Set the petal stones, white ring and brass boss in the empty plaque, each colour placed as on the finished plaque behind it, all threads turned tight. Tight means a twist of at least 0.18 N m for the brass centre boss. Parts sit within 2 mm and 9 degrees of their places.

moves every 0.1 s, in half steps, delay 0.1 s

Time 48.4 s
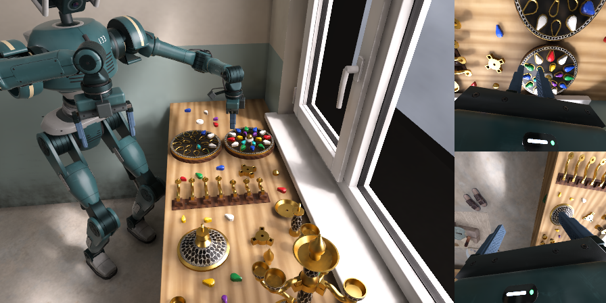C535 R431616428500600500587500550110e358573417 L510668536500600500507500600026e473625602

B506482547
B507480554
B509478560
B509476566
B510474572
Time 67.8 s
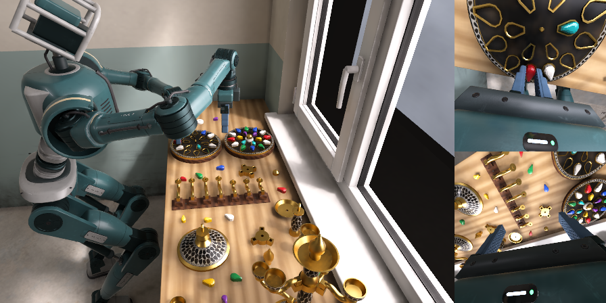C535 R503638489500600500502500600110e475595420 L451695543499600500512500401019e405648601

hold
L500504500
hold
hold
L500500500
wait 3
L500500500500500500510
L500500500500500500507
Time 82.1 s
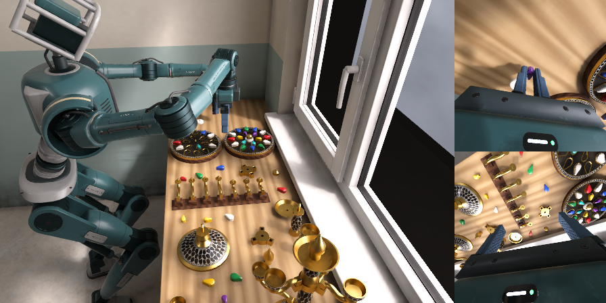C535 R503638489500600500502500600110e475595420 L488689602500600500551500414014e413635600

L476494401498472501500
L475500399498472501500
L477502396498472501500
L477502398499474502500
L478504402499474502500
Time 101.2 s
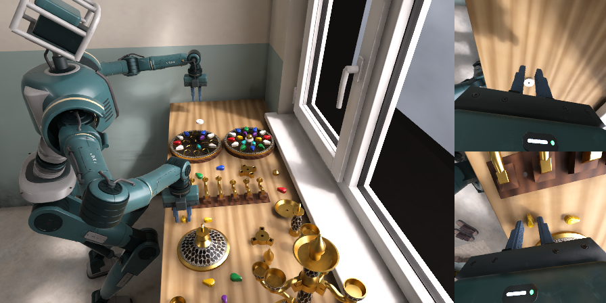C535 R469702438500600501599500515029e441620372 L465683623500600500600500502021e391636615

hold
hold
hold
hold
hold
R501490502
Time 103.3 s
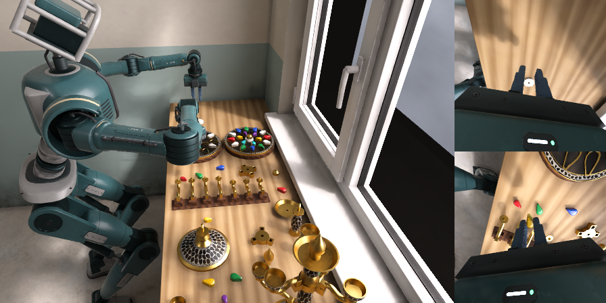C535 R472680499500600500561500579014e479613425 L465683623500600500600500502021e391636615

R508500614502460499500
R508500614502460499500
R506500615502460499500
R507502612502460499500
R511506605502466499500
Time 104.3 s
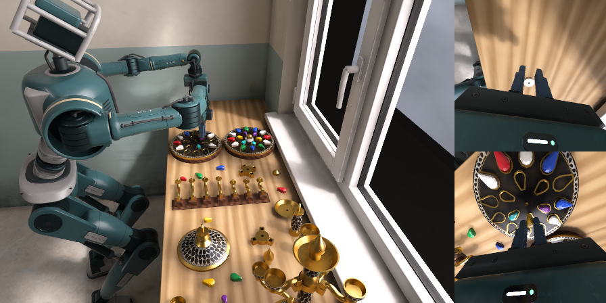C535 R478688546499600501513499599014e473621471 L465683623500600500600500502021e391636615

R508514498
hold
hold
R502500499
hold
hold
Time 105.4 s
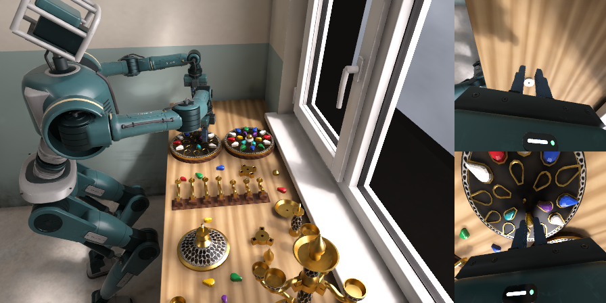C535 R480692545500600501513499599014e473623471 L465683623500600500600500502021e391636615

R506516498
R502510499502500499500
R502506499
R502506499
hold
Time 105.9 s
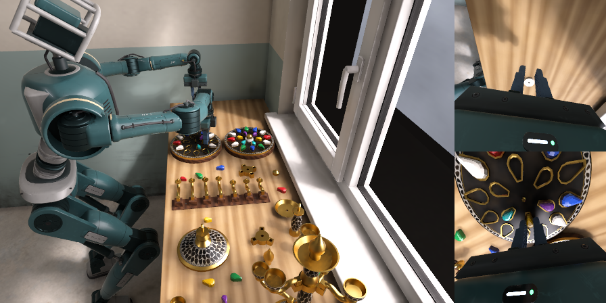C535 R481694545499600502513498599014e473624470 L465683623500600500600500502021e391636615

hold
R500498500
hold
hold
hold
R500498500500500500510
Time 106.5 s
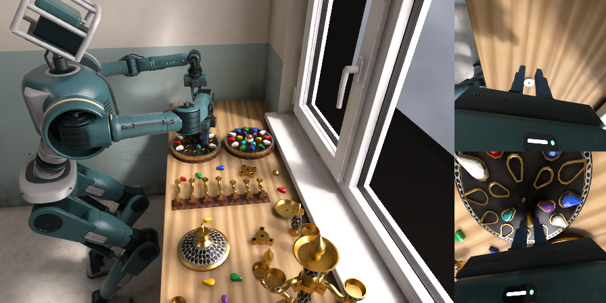C535 R481695545500600502513498599014e473624470 L465683623500600500600500502021e391636615

R500498500500500500507
hold
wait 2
R502496499
R501488496500500500513
R498476480500502500500
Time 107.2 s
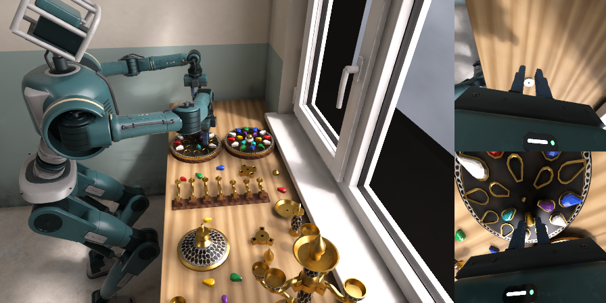C535 R481694545500600502513498599021e474624470 L465683623500600500600500502021e391636615

R495470460500504500500
R492476436500514500500
R491488417500526500500
R490496407498532501500
R488500406498532501500
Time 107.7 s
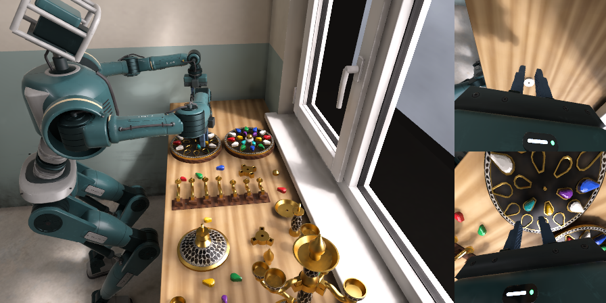C535 R479688528500600502527498596034e479619451 L465683623500600500600500502021e391636615

R488500406500534500500
R488502406500534500500
R492512413499532502500
R500524419499528502500
R505532438498518501500
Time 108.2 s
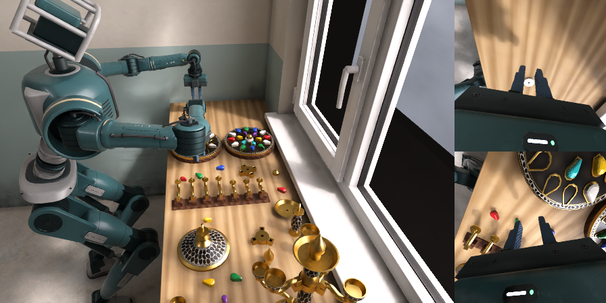C535 R477690503500600502555498583034e479619427 L465683623500600500600500502021e391636615

R509532464498508501500
R506524484
R506514490
R503506497
R502504499
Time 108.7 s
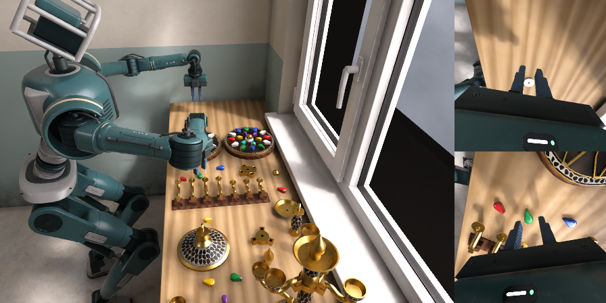C535 R479696496500600501560499580034e478621422 L465683623500600500600500502021e391636615

R500502500
hold
hold
R498504499500482500500
R495510497500466500500
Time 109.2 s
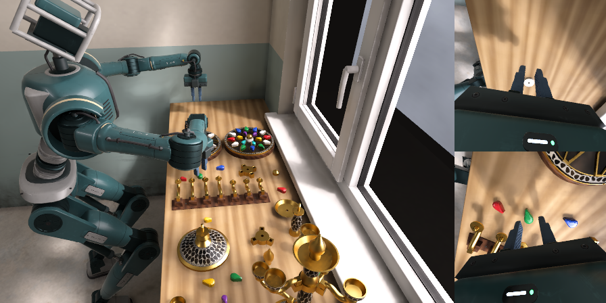C535 R478697496500600501556499583034e478622422 L465683623500600500600500502021e391636615

R495512497500472500500e501498502
R498510499
R500512500
R500516500
R500514500
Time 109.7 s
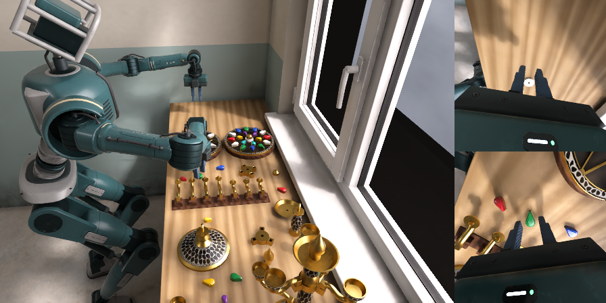C535 R478700495500600501545499589034e478622423 L465683623500600500600500502021e391636615

R500508500500498500477
hold
hold
hold
hold
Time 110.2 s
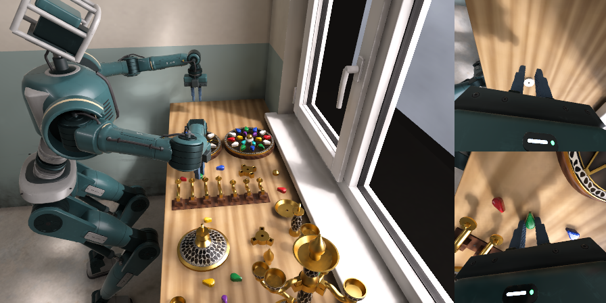C535 R478701495500600501544499590019e478623423 L465683623500600500600500502021e391636615

hold
R500490500
R501476502
R498458507502492499500
R493446512500478500500
R484448525500452500500
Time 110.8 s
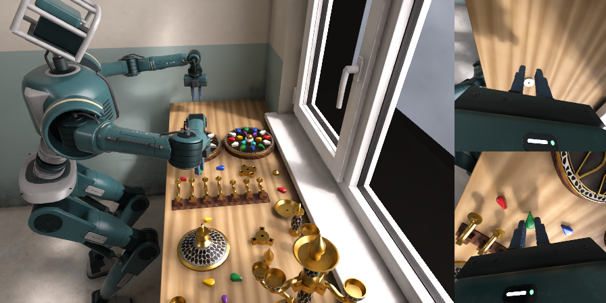C535 R477693497500600501537499593019e478619423 L465683623500600500600500502021e391636615

R477460538500426500500
R471476550499408498500
R468488557499402498500e507490562
R466496562500398500500e505492567
R466500562500400500500
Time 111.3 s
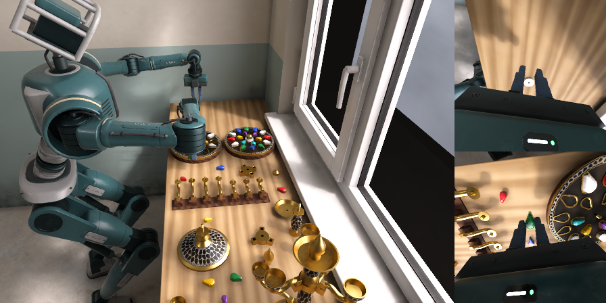C535 R469687510500600501455499589019e480616437 L465683623500600500600500502021e391636615

R468502557500408500500
R471500552500416500500
R476506546500438500500
R481510543500458500500
R488512532502478499500
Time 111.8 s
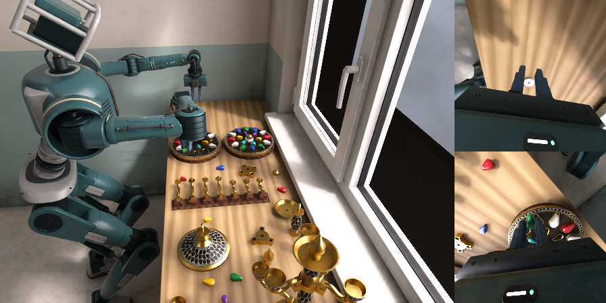C535 R462688524500600501409500541019e479617452 L465683623500600500600500502021e391636615

R495512520
R501508510
R501504504
hold
hold
R502500499
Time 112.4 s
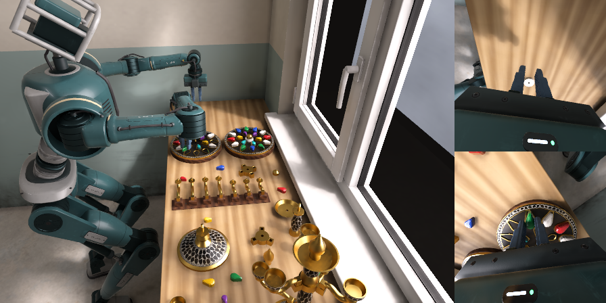C535 R461690527500600502408499539019e479619454 L465683623500600500600500502021e391636615

hold
hold
hold
R500502500498484501500
R502506499498470501500
R502508499498472501500
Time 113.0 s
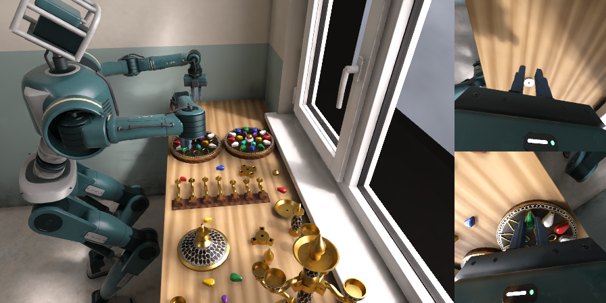C535 R461690527500600501405499531019e478619455 L465683623500600500600500502021e391636615

R502506499500482500500
R501506502500490500500
R501508504500494500500
R502512506
R504516507
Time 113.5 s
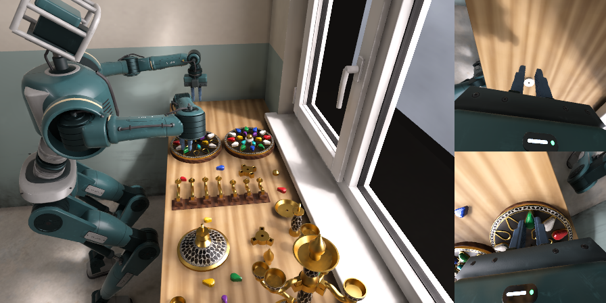C535 R462692528500600501402499518019e478620456 L465683623500600500600500502021e391636615

R502514506
R501510504
hold
R502504499
hold
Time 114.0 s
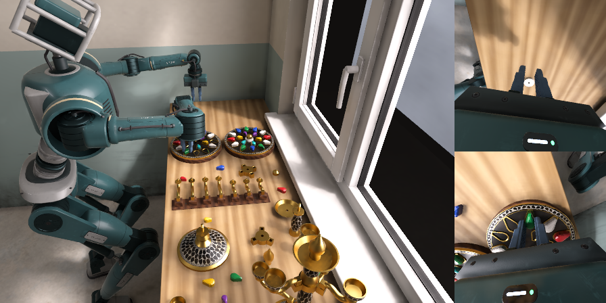C535 R462695529500600501402499518019e478621457 L465683623500600500600500502021e391636615

hold
R500500500
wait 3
R500500500500500500510
R500500500500500500507
hold
hold
R500496500
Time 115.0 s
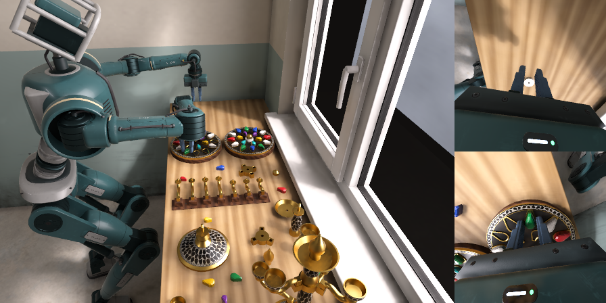C535 R462695529500600501402499518026e478621457 L465683623500600500600500502021e391636615

R500488500
R502474499500500500508
R502454499
R502434493500504500500
R507418479500510500500
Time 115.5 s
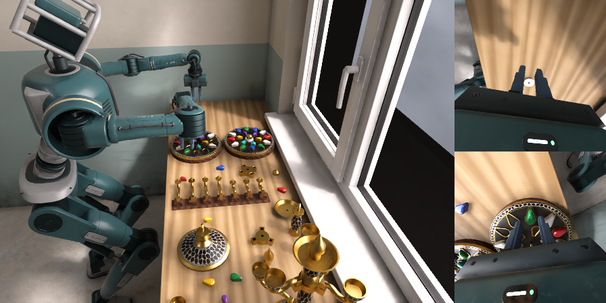C535 R462687528500600501402499519034e478616455 L465683623500600500600500502021e391636615

R515422452500516500500
R526452418500524500500
R534482393498532501500
R537496381498538501500
R538498383500538500500e483494382
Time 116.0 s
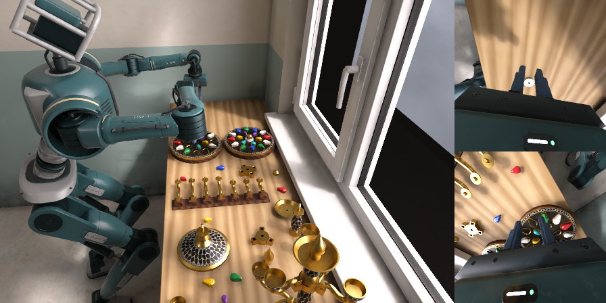C535 R469673508500600501408500540034e479610430 L465683623500600500600500502021e391636615

R539500381500540500500
R537500381498540501500
R536500384498538501500
R538500383500538500500
R538500383500540500500
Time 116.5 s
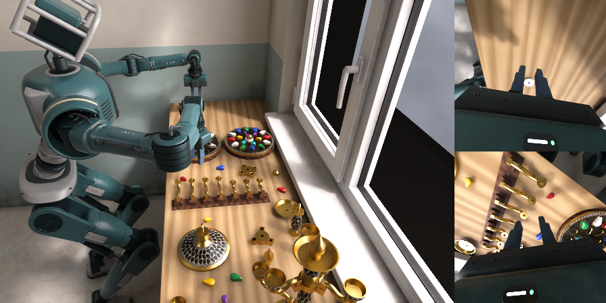C535 R479673476500600501429499571034e468611398 L465683623500600500600500502021e391636615

R538500383498540501500e434504413
R538500383498538499500e433506424
R536500386498538499500e433512434
R538500383500540500500
R538500383500540500500
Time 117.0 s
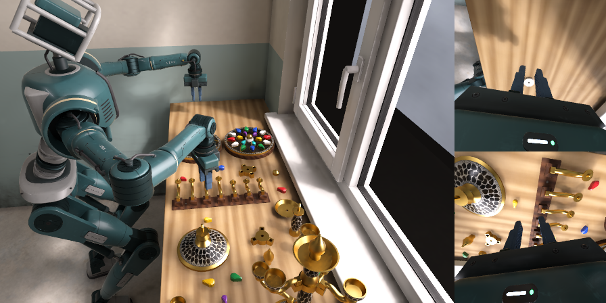C535 R490673444501600501461500592034e449614377 L465683623500600500600500502021e391636615

R538500383498540501500
R538500383498538501500
R538500383500538500500
R538500383499540498500
R536502386499540498500
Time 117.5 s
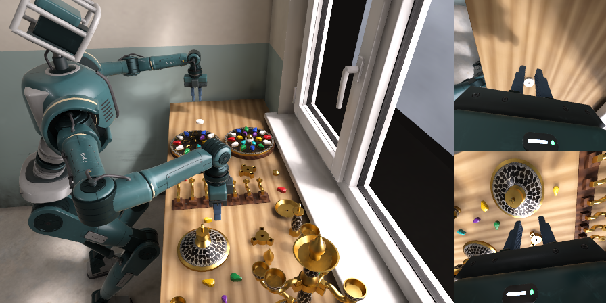C535 R501673411501600501498499600034e436617369 L465683623500600500600500502021e391636615

R538514392500538500500
R538542406500532500500
R536568428498526501500
R528580459498516499500
R520578484498508499500
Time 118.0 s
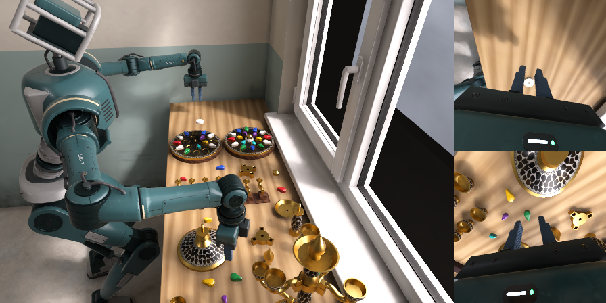C535 R510683386500600501528499596034e438618370 L465683623500600500600500502021e391636615

R513560496499504498500
R508538498
R504522499
R502512499
hold
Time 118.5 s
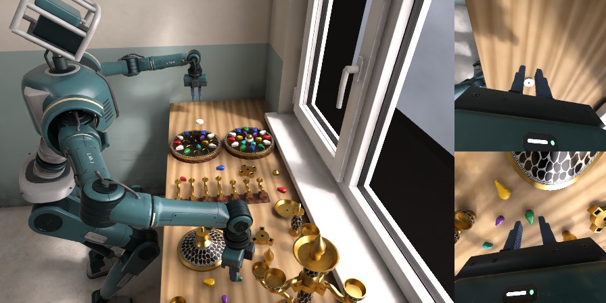C535 R513696384501600501531499595034e441619372 L465683623500600500600500502021e391636615

hold
hold
hold
R496506501500502500500
R491514505501504502500
R490514503499504502500
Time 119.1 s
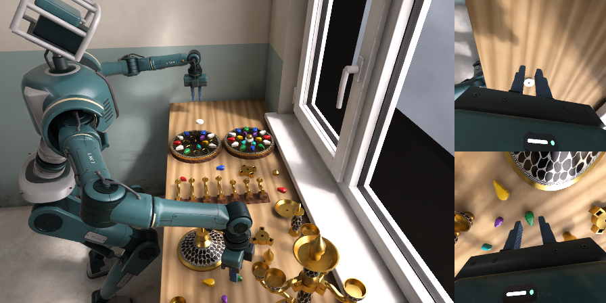C535 R512697385501600501532499595034e441619372 L465683623500600500600500502021e391636615

R496510501
R500512500
R500518500
R500514500
R500508500
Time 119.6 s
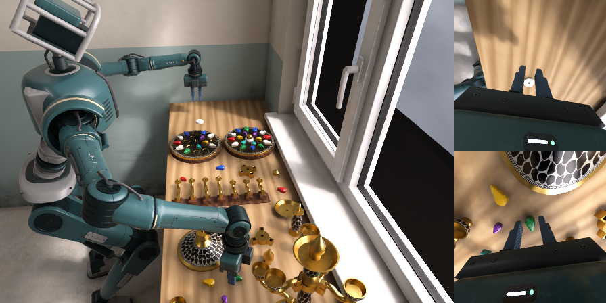C535 R512701385500600500533500594034e442620372 L465683623500600500600500502021e391636615

hold
hold
R500500500500500500477
hold
hold
hold
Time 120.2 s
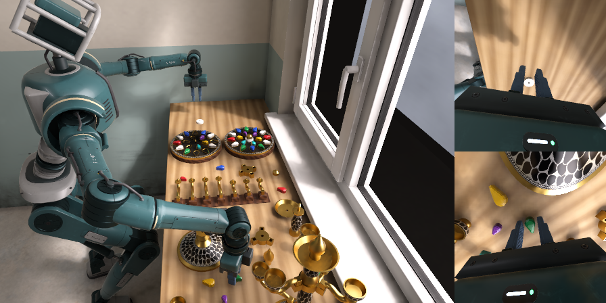C535 R512702385500600500533500594020e442620372 L465683623500600500600500502021e391636615

hold
hold
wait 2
R500490500
R501476502
R500456506
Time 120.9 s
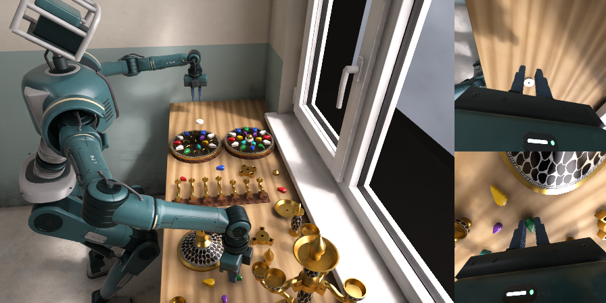C535 R512699385501600500533500594019e441619372 L465683623500600500600500502021e391636615

R497442518502502499500
R488446547500504500500
R483458580500506500500
R480476605500510500500
R477492617500512500500
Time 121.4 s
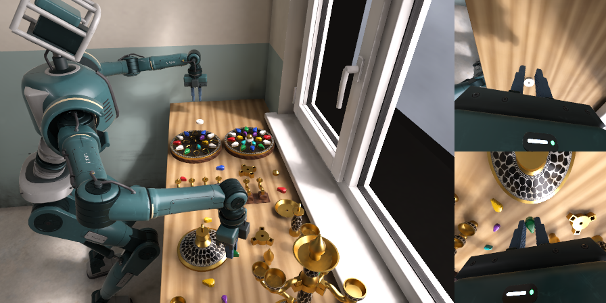C535 R508687402501600500538499593019e440618371 L465683623500600500600500502021e391636615

R475500617501514502500
R474502620502516501500
R476502619502516499500e546498531
R478500619500516500500e555494539
R476498621500516500500
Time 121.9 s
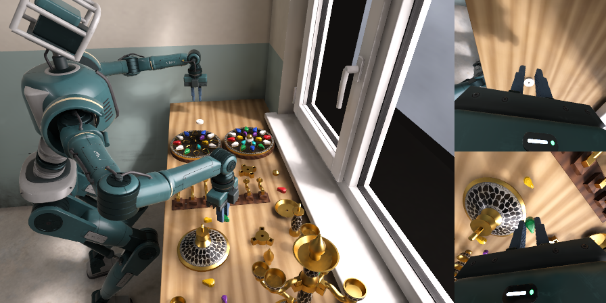C535 R501687434501600500550499587019e451618379 L465683623500600500600500502021e391636615

R476498619500516500500
R475500617502516499500
R475500617502516499500
R475500617502516499500e558498579
R476500619500516500500
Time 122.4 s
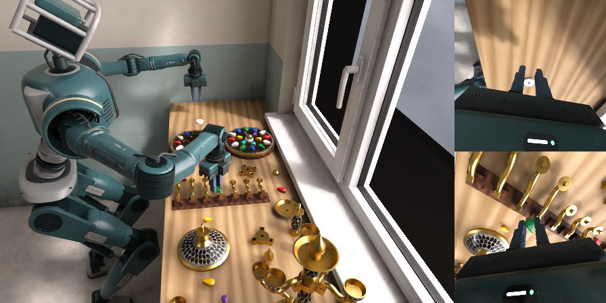C535 R494687467501600500562499578019e468619397 L465683623500600500600500502021e391636615

R476498621500516500500
R476498619502514501500
R477500617502514499500
R476500619502516499500
R476498619502516499500
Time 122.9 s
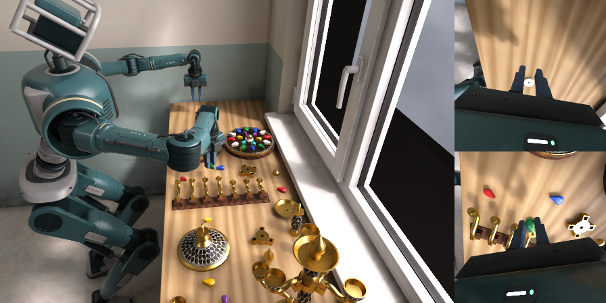C535 R487687500500600501573499568019e479621425 L465683623500600500600500502021e391636615

R475500617502514499500e510502616
R477500608500510500500
R480500599502508499500
R484504582
R488508562502502499500
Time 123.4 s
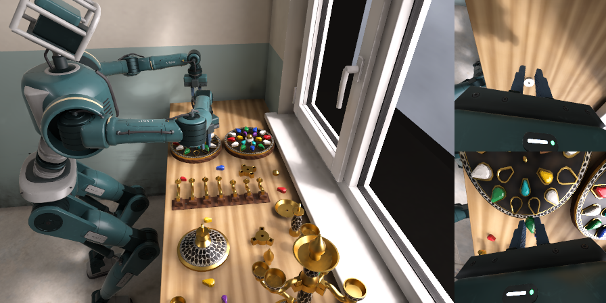C535 R481687528500600501579499561019e479622453 L465683623500600500600500502021e391636615

R496514537
R500514515
R501510504
R500506500
hold
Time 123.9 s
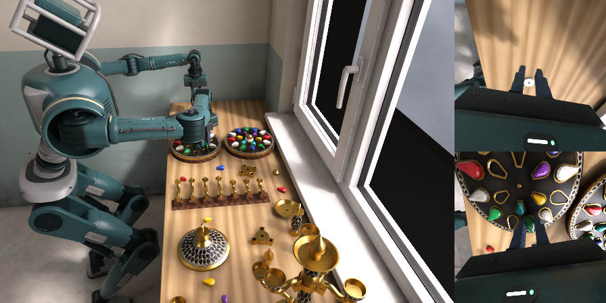C535 R480690534500600502579499561019e477624458 L465683623500600500600500502021e391636615

hold
hold
R501508496498500501500
R502518491
R503522489
R503520489
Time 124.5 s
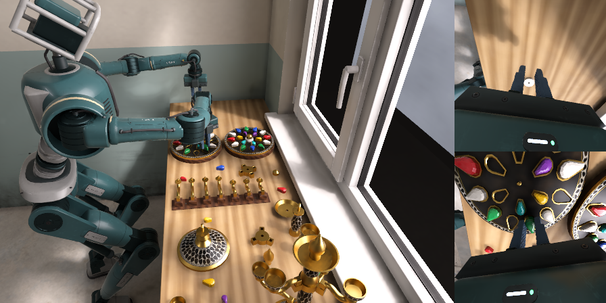C535 R480693532500600501579500561019e477625457 L465683623500600500600500502021e391636615

R502514493
R502508499
R500506500
hold
hold
R500500500
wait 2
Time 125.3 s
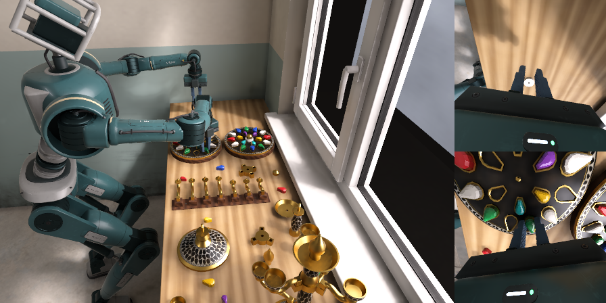C535 R481695531500600501579500561019e477626456 L465683623500600500600500502021e390636615

hold
R500500500500500500510
R500500500500500500507
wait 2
R500498500
R500490500
